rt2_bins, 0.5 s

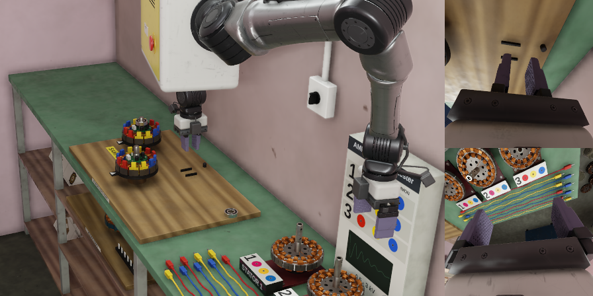R 301 -447 1135, 0 0 -100, 0 -100 0, 94. L 114 467 904, 0 0 -100, 98 21 0, 25. Base. Camera -350 -1648 1893, 24 88 -42, 97 -24 4

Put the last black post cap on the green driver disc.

0 128 128 128 128 128 128 0 163 143 95 129 128 126 186 128 128 128
